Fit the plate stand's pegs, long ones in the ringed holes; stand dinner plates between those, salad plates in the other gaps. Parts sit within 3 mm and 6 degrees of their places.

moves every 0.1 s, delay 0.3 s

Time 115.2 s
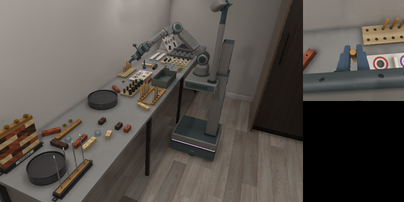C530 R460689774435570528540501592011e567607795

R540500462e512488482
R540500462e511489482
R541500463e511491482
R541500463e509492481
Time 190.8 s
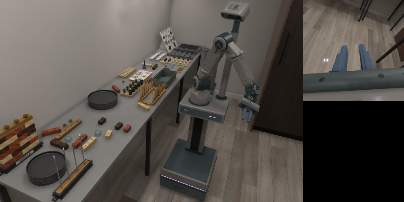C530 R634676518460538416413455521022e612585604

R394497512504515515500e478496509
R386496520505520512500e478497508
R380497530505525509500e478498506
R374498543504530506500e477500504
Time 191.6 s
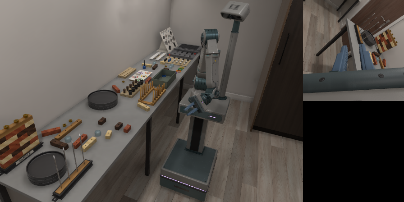C530 R544673536417525450451423541022e593583612

R380515582481537489500e464513486
R388514572477531489500e460517485
R399513558477523490500e459519486
R412509545478516491500e461520488
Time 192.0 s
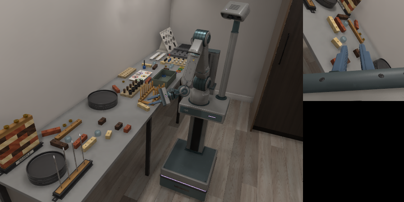C530 R489677572406533498475434571022e578586609

R424506535480511492500e463521490
R432503531482507492500e464522493
R438501530484505493500e465523495
R445499530485504493500e466523498
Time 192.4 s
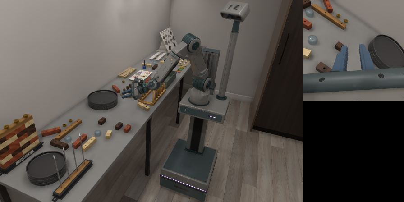C530 R450682597413547514494463593022e561595605

R452497530487503493500
R459496530490503493500
R465496530491502493500
R472497527493501492500
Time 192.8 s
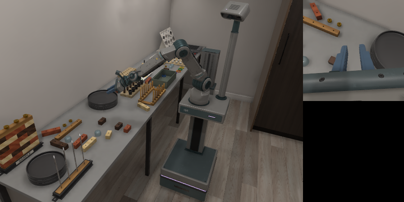C530 R426683612420559509499484599022e547604604

R478497528495502492500
R483499525496502492500
R487500523497501492500
R491501522498501492500e482518508
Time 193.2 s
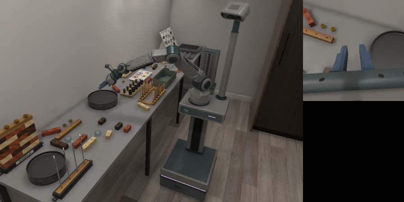C530 R412681626427568504501496600022e536614606

R495502519499501492500e484518505
R497502514499501492500e487515506
R499502514499502493500e489512507
R500502513500502494500e491511506
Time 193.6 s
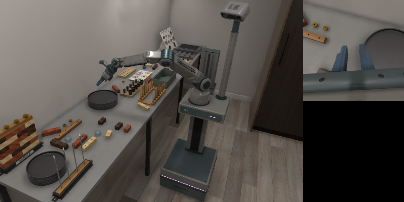C530 R408681636436577502503500600022e528621610

R501502509500501495500e493510505
R501501507500501496500
R501502505500501497500
R500501502
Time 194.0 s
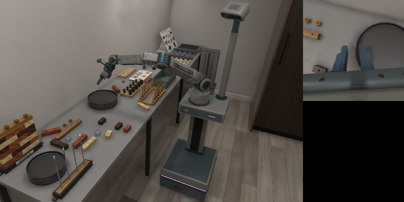C530 R408683641444583503506500600022e524626613

hold
hold
R498512501500500500506
R496527501
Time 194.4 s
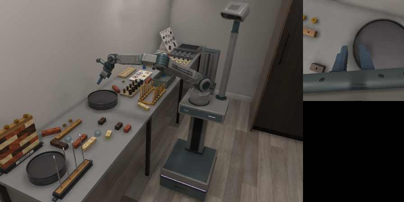C530 R408683643447585503507500600022e523627614

R493541501
R493546500501499500500
R494545500
R494541500500500500500
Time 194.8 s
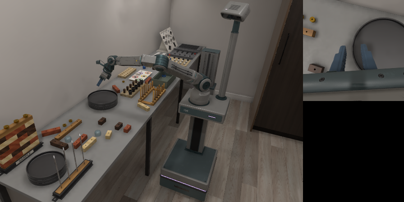C530 R407690643447585503507500600028e520632614

R495538500
R497536501
R498531500
R498525500
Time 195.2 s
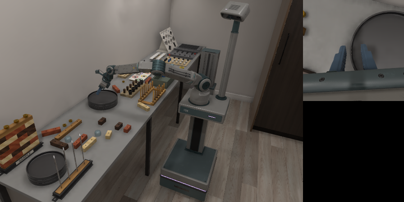C530 R404709643447585503506500600028e516641614

R499515500
hold
hold
hold
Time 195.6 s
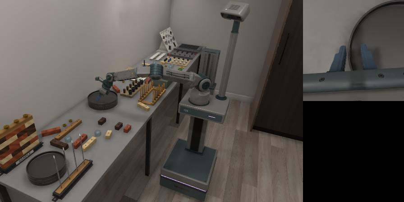C530 R403721644447585503506500600028e514646615

R500500499
R501501498
R502502496
R502502494
R502502494
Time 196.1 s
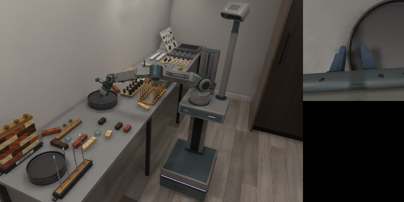C530 R403722643447585503506500600028e514646615

R502502495
R502502495
R501503496
R501504498
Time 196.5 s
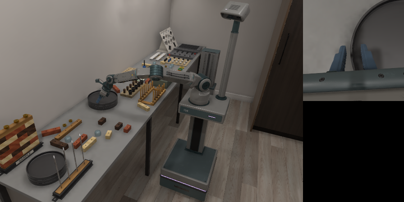C530 R404723641447585503506500600028e515646613

R500505500
R500506500
R500506500
R500505501
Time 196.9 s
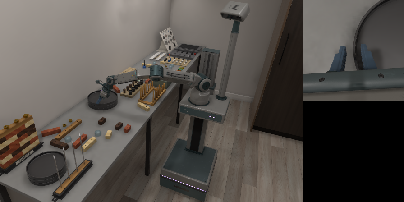C530 R404724640447585503506500600028e515647612

R500505501
R500506500
R500506500
R500505500
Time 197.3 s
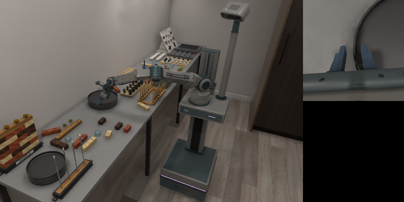C530 R404727640447585503506500600028e514648612

R501505500
R501506500
R500500500
hold
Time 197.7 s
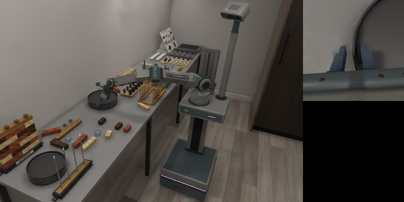C530 R404729640447585503506500600028e514649613

hold
hold
hold
hold
